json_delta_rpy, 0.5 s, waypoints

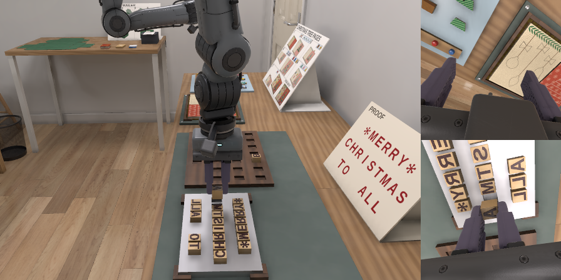R 108 -520 70, 0 0 -100, -93 36 0, 21. L 395 242 147, 0 0 -100, 0 -100 0, 94. Base. Camera -122 -1081 465, 32 84 -43, 93 -36 -1

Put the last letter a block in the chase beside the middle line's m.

{"right": {"position": {"x": -0.7, "y": -0.9, "z": -7.2}, "rotation": {"roll": -0.4, "pitch": 0.1, "yaw": 0.1}, "grip": 0.13}, "left": {"position": {"x": 0.1, "y": 0.2, "z": 0.1}}, "base": {"forward": 0.0, "left": -0.2, "turn_left": 0.0}}
